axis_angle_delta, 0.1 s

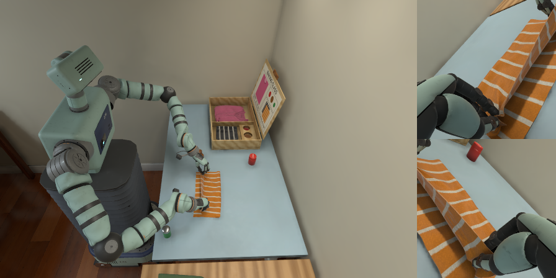R 515 -191 26, 4 16 -99, 95 29 8, 0, tips 13 35 105, 19 42 105, 4 39 106. L 516 18 27, 2 -16 -99, -92 39 -8, 0, tips 13 -37 103, 19 -47 105, 3 -46 104. Base. Camera 512 -771 1042, 3 72 -70, 100 -2 2

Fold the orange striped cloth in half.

right position: -0.2 0.0 -0.2; rotation: -0.48 0.85 -0.20 0.4; thumb: 0.2 1.9 -0.8; index: -0.2 -1.3 -0.6; middle: 0.0 -0.6 -0.4
left position: -0.2 0.0 -0.3; rotation: 0.64 0.76 -0.11 0.3; thumb: 0.2 -1.2 -0.5; index: -0.1 0.9 -0.3; middle: 0.0 0.2 -0.1
